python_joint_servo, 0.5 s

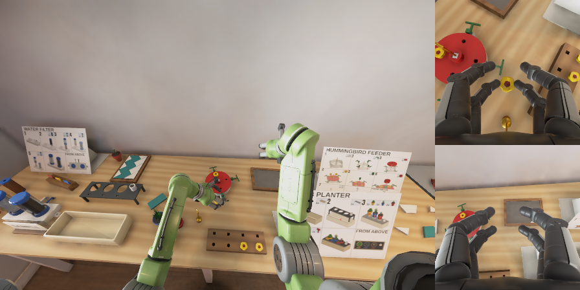R joints 7 -15 81 79 130 133 -138, 568 -259 335, 63 -9 -77, -15 -99 0, 38, tips 18 -27 147, 18 27 146, -18 27 147, -18 -28 147. L joints -14 -28 68 72 63 -105 76, 486 -31 124, 24 -57 -78, -92 -40 1, 39, tips 18 28 147, 18 -27 147, -18 -20 149, -18 20 149. Torso joints 792. Base. Camera 118 -5 769, 76 -4 -65, -5 -100 0
right.servo_j([0.114, -0.268, 1.412, 1.385, 2.269, 2.315, -2.403])
right.gripper.move(0.038)
right.move_thumb(0.018, -0.027, 0.147)
right.move_index(0.018, 0.027, 0.146)
right.move_middle(-0.018, 0.027, 0.147)
right.move_ring(-0.018, -0.028, 0.147)
left.servo_j([-0.241, -0.485, 1.179, 1.255, 1.097, -1.830, 1.320])
left.gripper.move(0.039)
left.move_thumb(0.018, 0.028, 0.147)
left.move_index(0.018, -0.027, 0.147)
left.move_middle(-0.018, -0.020, 0.149)
left.move_ring(-0.018, 0.020, 0.149)
torso.move(0.792)
base.move(0.000, 0.000, 0.000)

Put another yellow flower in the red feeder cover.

right.servo_j([0.115, -0.276, 1.443, 1.363, 2.270, 2.316, -2.403])
right.gripper.move(0.039)
right.move_index(0.018, 0.027, 0.147)
right.move_ring(-0.018, -0.028, 0.146)
left.servo_j([-0.120, -0.004, 0.989, 0.877, 1.125, -1.799, 1.163])
left.move_thumb(0.018, 0.027, 0.147)
left.move_index(0.018, -0.028, 0.147)
left.move_middle(-0.018, -0.009, 0.146)
left.move_ring(-0.018, 0.009, 0.147)
torso.move(0.788)
